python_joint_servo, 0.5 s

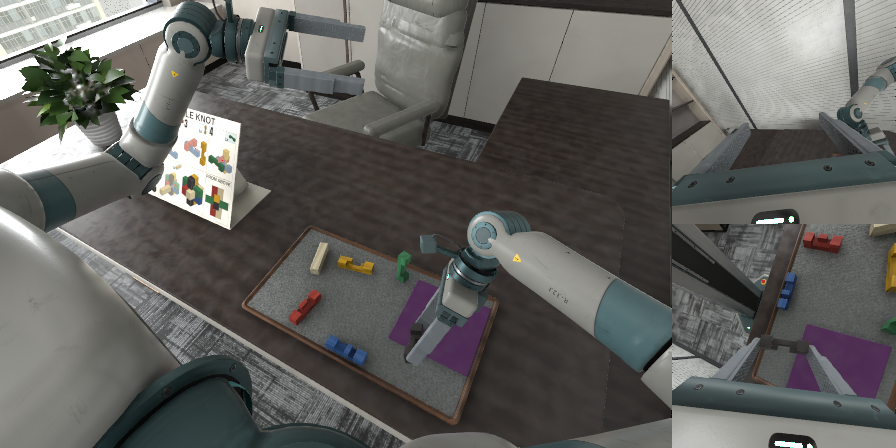R joints 60 49 -80 110 -86 83 -39, 435 -195 88, -37 26 -89, 92 17 -34, 87. L joints 53 31 -27 123 -111 62 -6, 624 27 506, 48 -85 -21, -87 -44 -21, 128. Torso joints 778. Base. Camera 98 -269 746, 57 40 -72, 51 -86 -8
right.servo_j([1.052, 0.847, -1.405, 1.926, -1.500, 1.441, -0.684])
right.gripper.move(0.087)
left.servo_j([0.926, 0.533, -0.473, 2.154, -1.934, 1.088, -0.098])
left.gripper.move(0.128)
torso.move(0.778)
base.move(0.000, 0.000, 0.000)

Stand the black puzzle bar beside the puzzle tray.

right.servo_j([0.989, 0.906, -1.338, 2.013, -1.542, 1.235, 0.199])
right.gripper.move(0.077)
